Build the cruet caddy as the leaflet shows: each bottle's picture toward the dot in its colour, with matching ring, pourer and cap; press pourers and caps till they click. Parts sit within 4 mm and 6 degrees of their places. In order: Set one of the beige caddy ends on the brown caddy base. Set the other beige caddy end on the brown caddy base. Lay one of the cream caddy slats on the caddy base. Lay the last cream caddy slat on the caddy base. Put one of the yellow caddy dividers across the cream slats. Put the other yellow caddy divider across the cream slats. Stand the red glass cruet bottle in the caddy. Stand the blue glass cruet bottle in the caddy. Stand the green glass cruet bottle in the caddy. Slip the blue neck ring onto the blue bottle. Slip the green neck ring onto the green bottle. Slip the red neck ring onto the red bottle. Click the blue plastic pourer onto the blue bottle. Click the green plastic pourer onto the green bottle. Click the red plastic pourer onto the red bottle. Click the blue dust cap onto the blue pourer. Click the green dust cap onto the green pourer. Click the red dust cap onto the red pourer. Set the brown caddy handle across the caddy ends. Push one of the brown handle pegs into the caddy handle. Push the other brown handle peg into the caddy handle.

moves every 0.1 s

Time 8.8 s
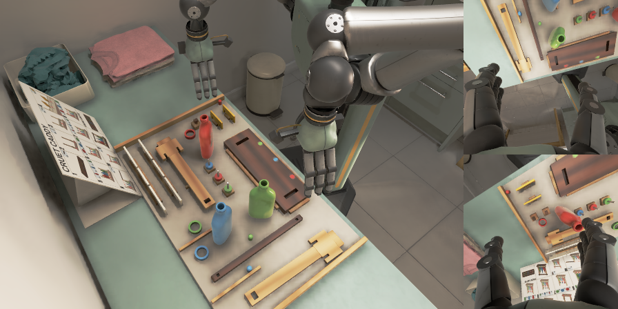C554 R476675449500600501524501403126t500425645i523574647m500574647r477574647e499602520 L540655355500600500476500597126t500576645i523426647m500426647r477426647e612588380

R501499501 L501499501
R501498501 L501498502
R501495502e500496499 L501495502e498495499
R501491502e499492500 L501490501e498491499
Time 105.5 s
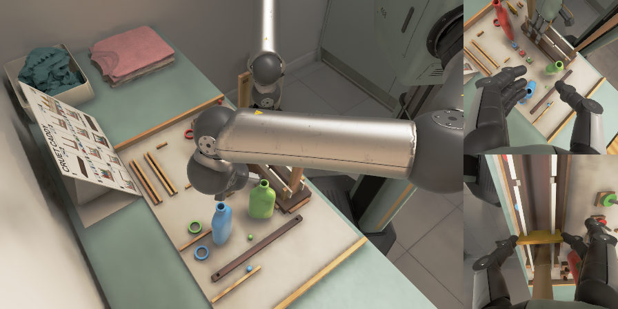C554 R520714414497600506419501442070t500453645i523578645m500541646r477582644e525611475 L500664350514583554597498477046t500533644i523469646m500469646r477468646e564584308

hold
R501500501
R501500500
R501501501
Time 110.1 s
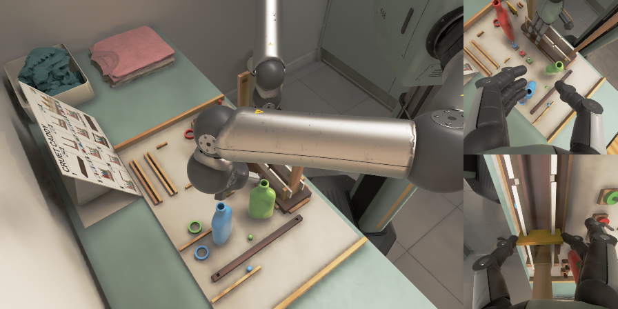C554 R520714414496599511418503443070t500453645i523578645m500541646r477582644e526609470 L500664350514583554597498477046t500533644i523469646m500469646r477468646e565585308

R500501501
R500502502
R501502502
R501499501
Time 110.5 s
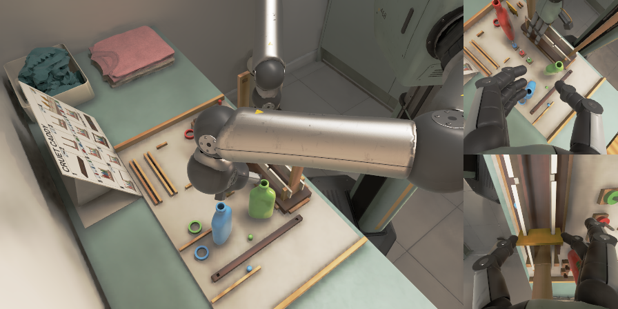C554 R520714414496599511418503443070t500453645i523578645m500541646r477582644e526609470 L500664350514583554597498477046t500533644i523469646m500469646r477468646e564585308

hold
hold
R501500502
hold
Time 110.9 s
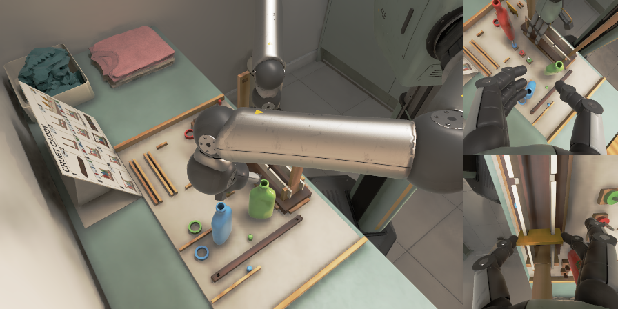C554 R520714414496599511418503443070t500453645i523578645m500541646r477582644e526609471 L500664350514583554597498477046t500533644i523469646m500469646r477468646e565585308

hold
hold
R501501501503500501500
R501501501506500503500
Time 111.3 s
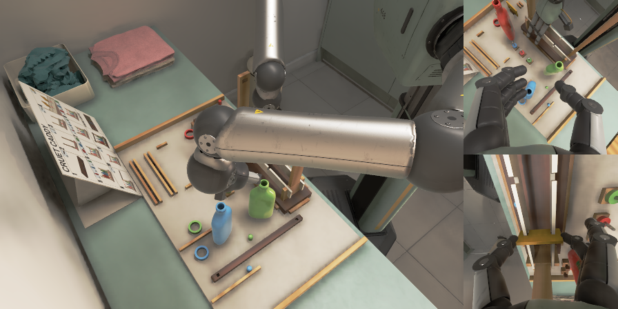C554 R520714414496599512418504443070t500453645i523578645m500541646r477582644e526609469 L500664350514583554597498477046t500533644i523469646m500469646r477468646e565585308

R502500500505500503500
R502498501503500501500
hold
R501499502
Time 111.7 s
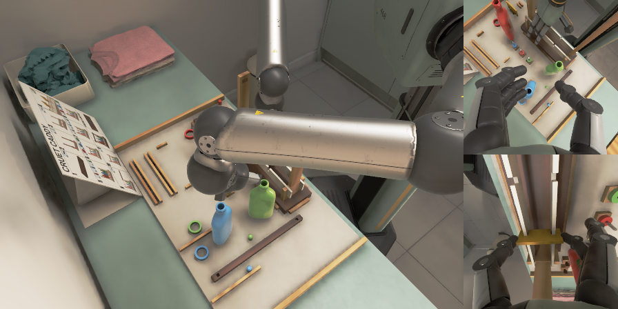C554 R520714414494598518418505443070t500453645i523578645m500541646r477582644e528609465 L500664350514583554597498477046t500533644i523469646m500469646r477468646e565585308

R501500502
R500500502
R500500501
R500500500
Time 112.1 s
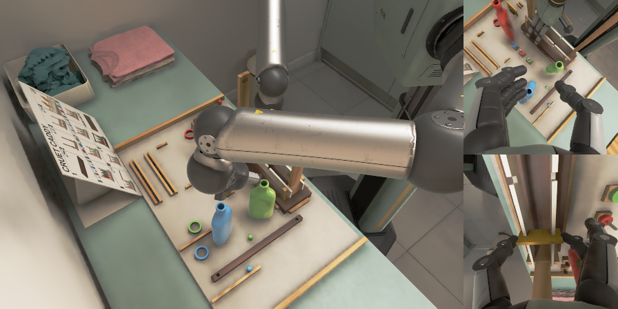C554 R520715414494598518418505443070t500453645i523578645m500541646r477582644e528609465 L500664350514583554597498477046t500533644i523469646m500469646r477468646e565585308

R501500500
R502500500
R502501501
R501502502
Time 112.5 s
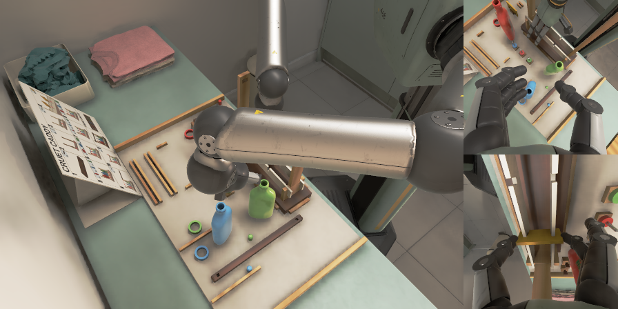C554 R520715414494598518418505443070t500453645i523578645m500541646r477582644e528610465 L500664350514583554597498477046t500533644i523469646m500469646r477468646e565585308

R501502502
R501503501
R501503501
R501503501
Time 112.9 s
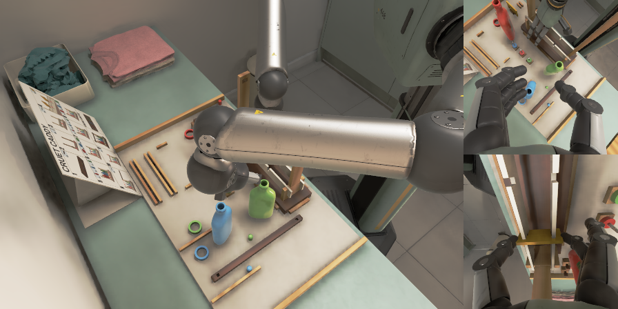C554 R520717414494598518418505443070t500453645i523578645m500541646r477582644e528610464 L500664350514583554597498477046t500533644i523469646m500469646r477468646e565585308

R501504501
R501504502
R501503502
R501503501
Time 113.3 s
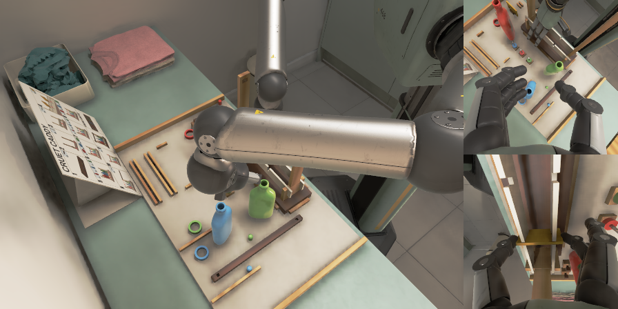C554 R520718414494598518418505443070t500453645i523578645m500541646r477582644e528612464 L500664350514583554597498477046t500533644i523469646m500469646r477468646e565585308

hold
R501499501
hold
hold
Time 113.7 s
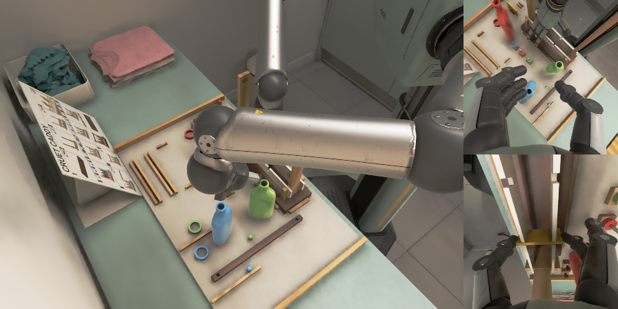C554 R520718414493598518418505443070t500453645i523578645m500540646r477582644e528612464 L500664350514583554597498477046t500533644i523469646m500469646r477468646e564585308

hold
hold
hold
R501501502t500518498m500475496r500499500
